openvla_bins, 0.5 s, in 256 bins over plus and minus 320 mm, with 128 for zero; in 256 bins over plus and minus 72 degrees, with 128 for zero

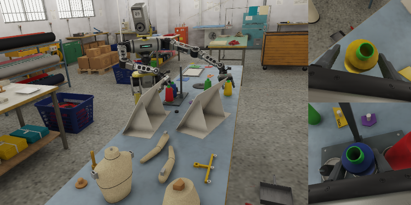R 164 -119 1945, 70 71 1, -36 36 -86, 57. L 629 -131 1948, 21 90 -38, -97 14 -19, 88. Base. Camera 712, -6 -93 -37

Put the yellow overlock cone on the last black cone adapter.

128 128 128 128 128 128 110 128 128 128 128 128 128 113 128 128 128
